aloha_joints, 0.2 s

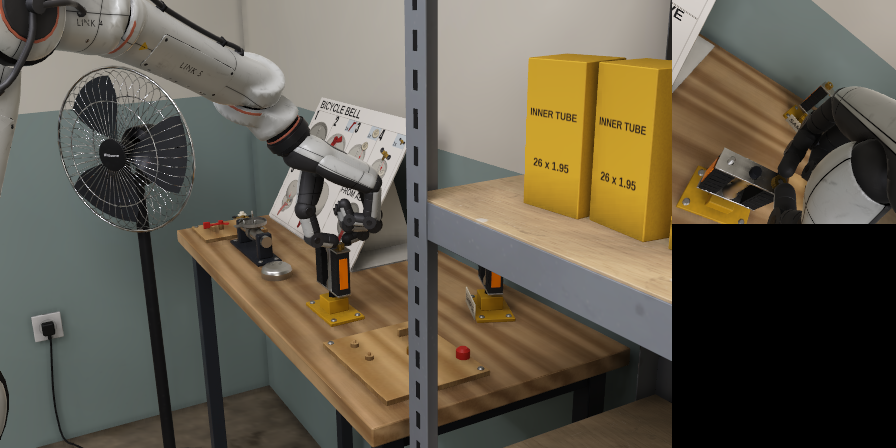R joints -12 18 95 -50 52 51, 710 65 120, 0 0 -100, 85 -52 0, 0, tips 21 51 154, 27 79 157, 9 64 105, -14 58 93, -30 56 83. Torso joints 441. Camera -137 -647 506, 73 62 -30, 64 -77 -4
[-0.216, 0.309, 1.661, -0.870, 0.913, 0.894, 0.00, 0.021, 0.051, 0.154, 0.027, 0.079, 0.157, 0.009, 0.064, 0.105, -0.014, 0.058, 0.093, -0.030, 0.056, 0.083, 0.441]

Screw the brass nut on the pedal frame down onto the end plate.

[-0.217, 0.310, 1.662, -0.872, 0.913, 0.896, 0.00, 0.026, 0.050, 0.154, 0.026, 0.081, 0.156, 0.009, 0.064, 0.105, -0.014, 0.058, 0.093, -0.030, 0.056, 0.083, 0.441]
